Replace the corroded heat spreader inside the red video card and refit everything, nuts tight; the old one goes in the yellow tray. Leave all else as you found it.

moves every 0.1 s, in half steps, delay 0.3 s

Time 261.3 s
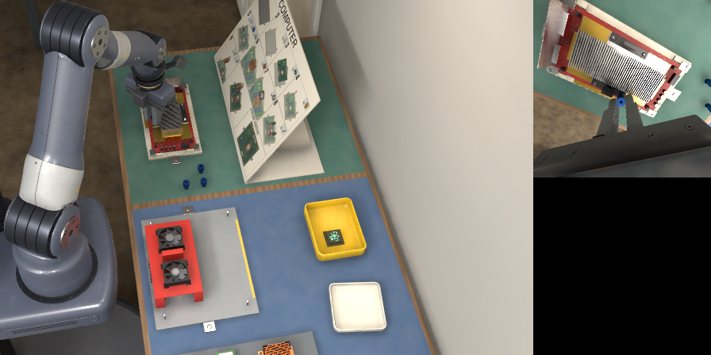C553 R453849553500600500577500436014e432730498

R505500495500382500500
R505500497500384500500
R504500499500382500500
R504498501500382500500
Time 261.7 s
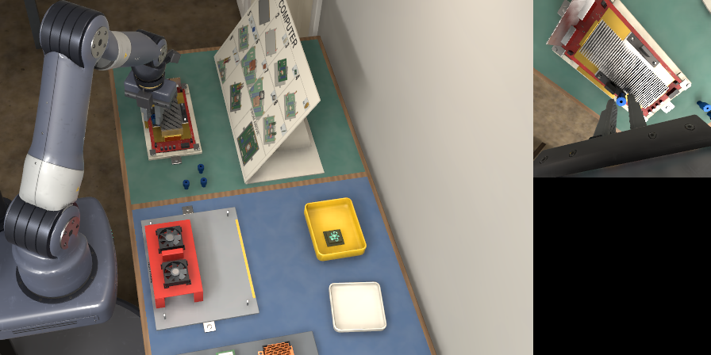C553 R454848553500600501598500479020e432730497

R504498501500382500500
R504498501500382500500
R502500501500398500491
R500500500501478498500
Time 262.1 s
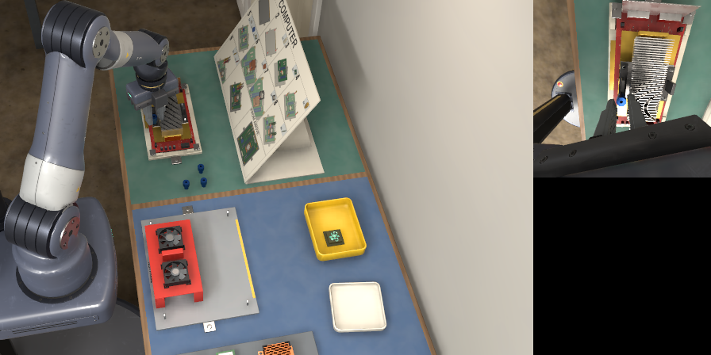C553 R455848553500600500577500563020e432730498

R499498496501564498500
R497498495502604501500
R495498495502612501500
R495498496500612500497
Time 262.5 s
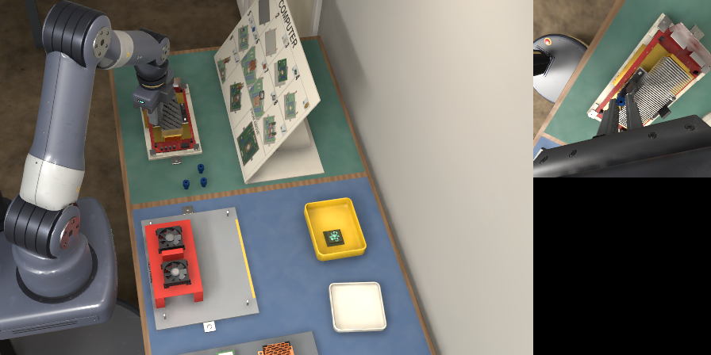C553 R455849553500600500547500588013e433730498

R495498496500610500497
R494498498500610500497
R496498499500610500497
R496498501500610500497
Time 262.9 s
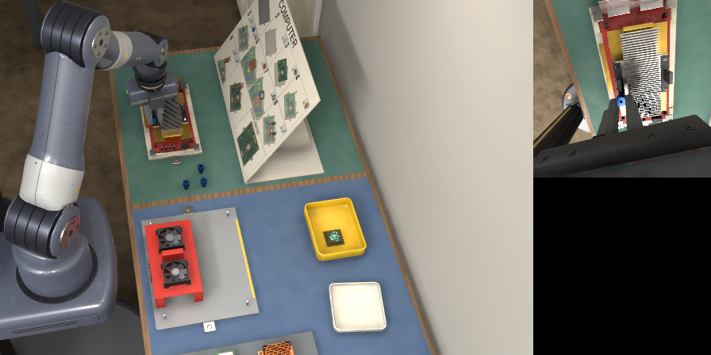C553 R454849553500600500597500524013e432730498

R496498501500602500500
R498498499502564501500
R500498500502522501500
R501498498500504500500
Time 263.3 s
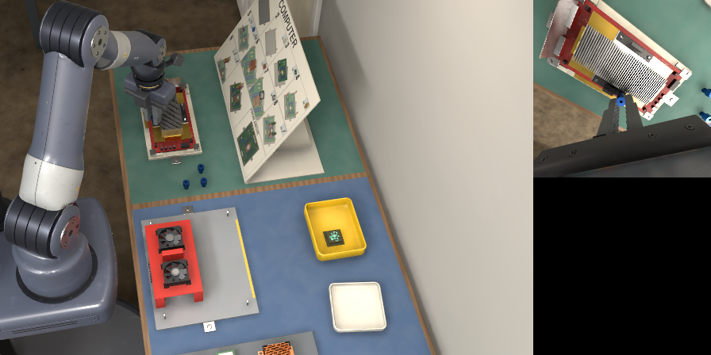C553 R453849553500600500584500445013e432730498

hold
hold
R501498498500452500507
R503498497500406500500
R505498497500390500500
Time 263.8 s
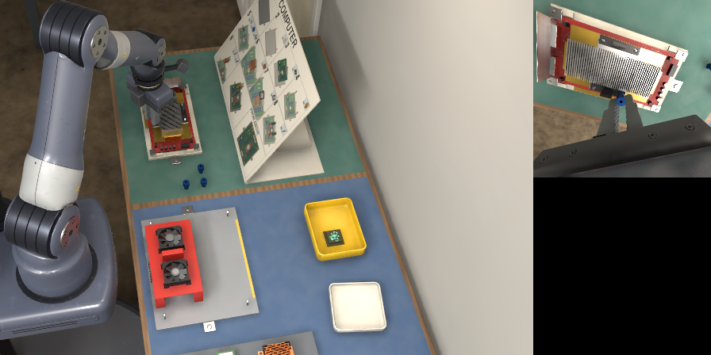C553 R453849553500600500571500430013e432730498

R505498497500390500500
R505500497500390500500
R504500499500390500500
R504498501500390500500
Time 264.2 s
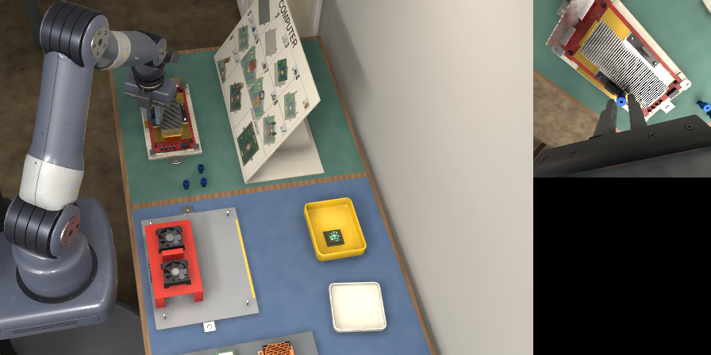C553 R454848553500600500595500469020e432730498

R504498501500390500500
R502498501500388500500
R502498501500404500491
R501500498500486500500
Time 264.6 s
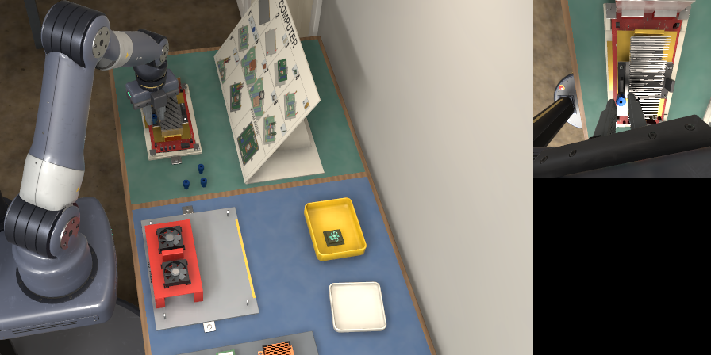C553 R455848553500600500582500558020e432730498

R497500495500572500500
R497500495500610500495
R495500496500618500500
R495500496500618500500
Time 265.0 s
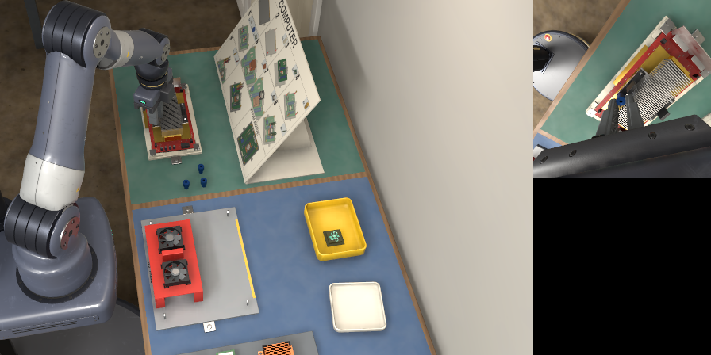C553 R455848554500600500535500594015e433730498

R494500498500618500500
R494500498500618500500
R496500501500620500500
R496498501500618500500
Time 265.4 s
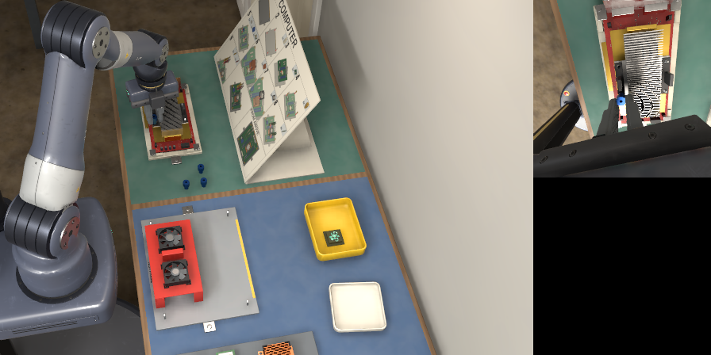C553 R455848553500600500596500529014e432730498

R498498501501600498510
R500498500502518499506
R503498497502430501500
R504500495500390500500
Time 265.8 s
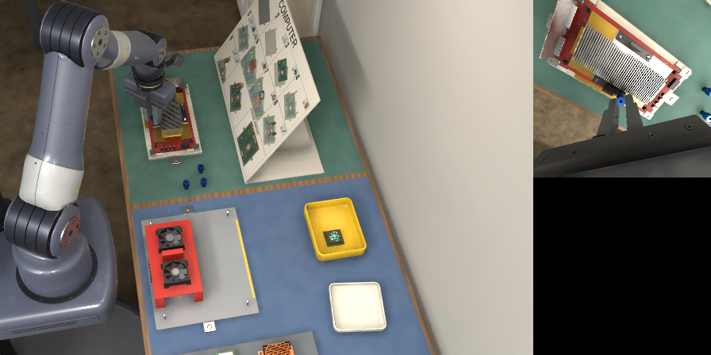C553 R453848553500600500582500443014e432730498

R505500497500384500500
R505500497500382500500
R504498499500380500500
R504498499500382500500
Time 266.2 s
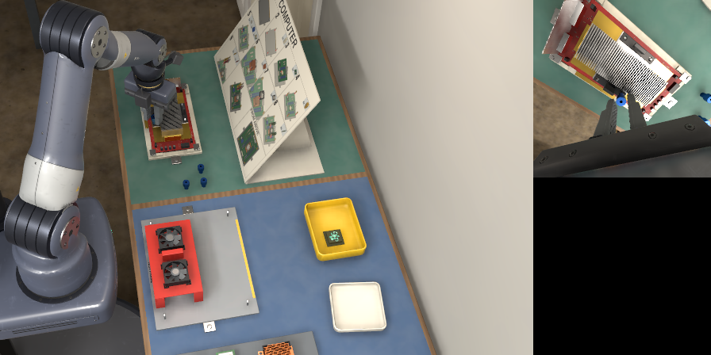C553 R454848553500600500595500469020e432730497

R504498501500382500500
R503500503500382500500
R501500502500398500491
R501498498500480500500
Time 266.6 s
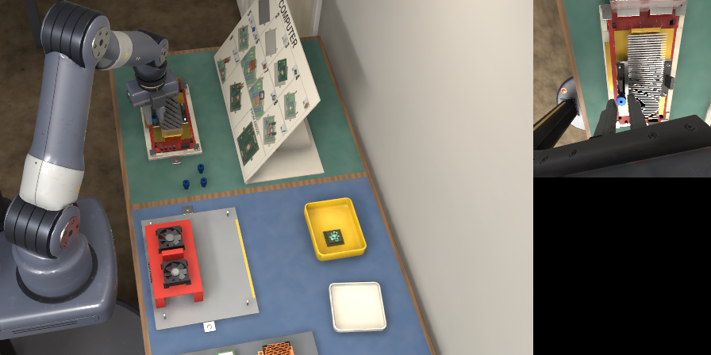C553 R455848553500600500584500554020e432730498

R497498495500570500500
R497498495500612500500
R495498495500618500500
R495498496501618498497
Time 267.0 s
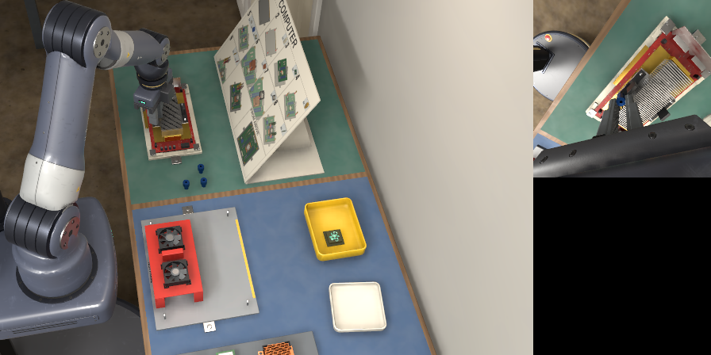C553 R455849554500600500540500591013e433730498

R495498496500616500497
R494498498500618500497
R496498499500620500497
R496498501500618500497
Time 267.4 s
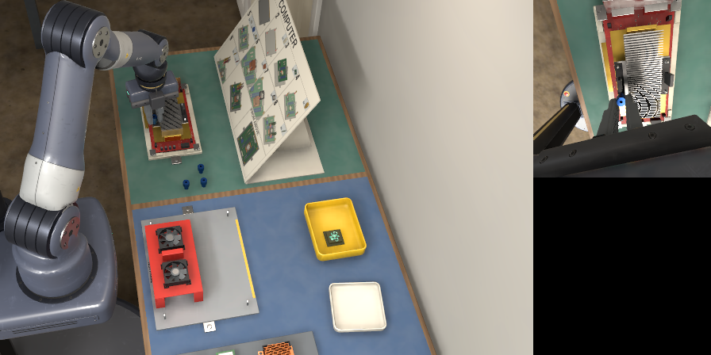C553 R454849553500600500596500529013e432730498

R496498501500600500507
R498498499502518501500
R501498496502432501500
R505498495500390500500
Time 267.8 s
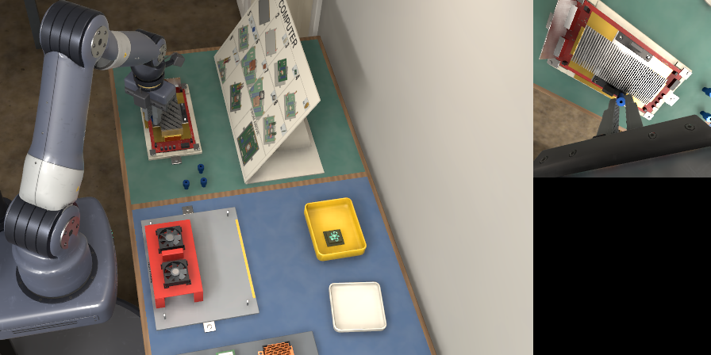C553 R453849553500600500582500443013e432730498

R505498497500382500500
R505500497500382500500
R505500497500382500500
R504498499500382500500
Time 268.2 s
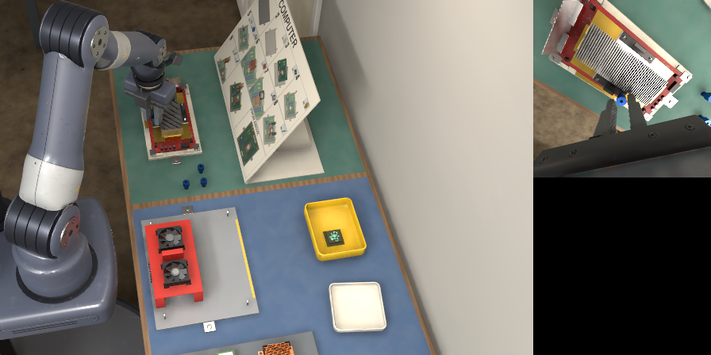C553 R453848553500600500590500457020e432730497

R504498501500382500500
R503498503500382500500
R503500503500398500491
R500500500500478500500
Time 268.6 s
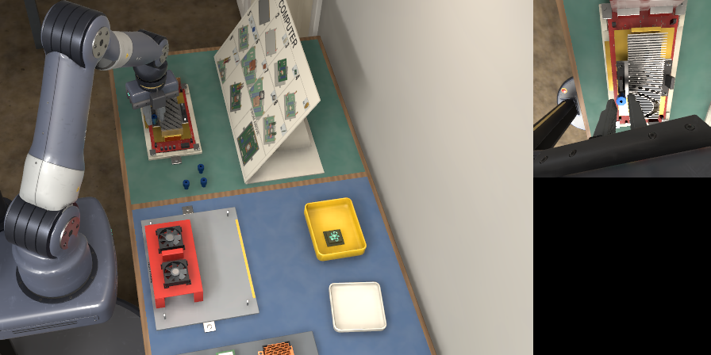C553 R455848553500600500584500554020e432730498

R499498498502566499500
R497498495501604498496
R497498495500610500496
R495498496500610500505
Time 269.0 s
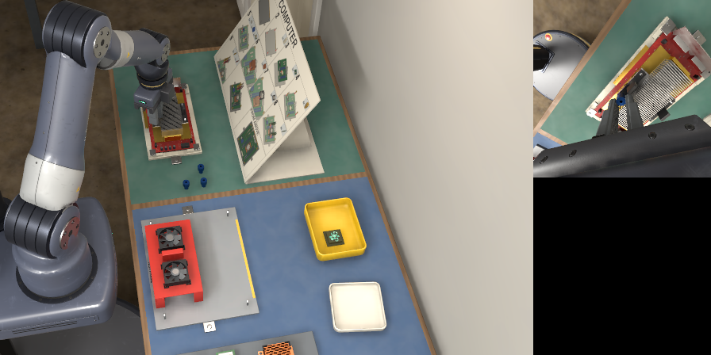C553 R455849554500600500539500592014e433730498

R495498496500612500500
R494498498502612501500
R494498498502610501500
R496498501500610500500
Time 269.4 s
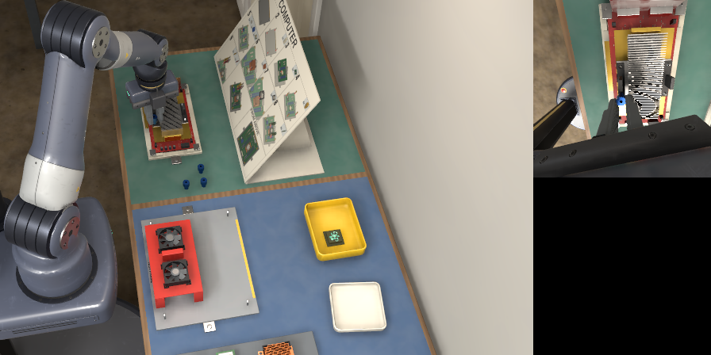C553 R455849553500600500594500535014e432730498

R496498501500604500500
R498498499500564500500
hold
hold
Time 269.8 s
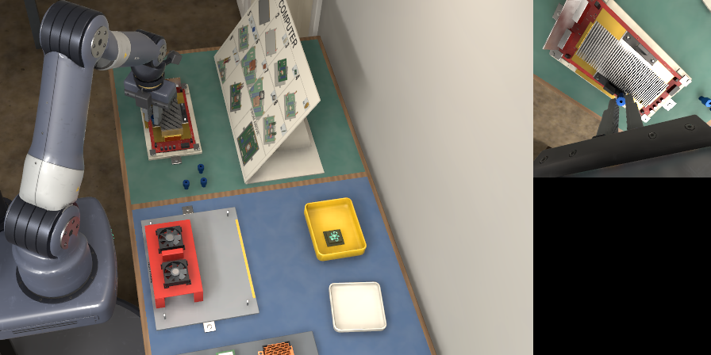C553 R454849553500600500593500463014e432730498

R501498498502500501500
hold
hold
R501498498500454500510
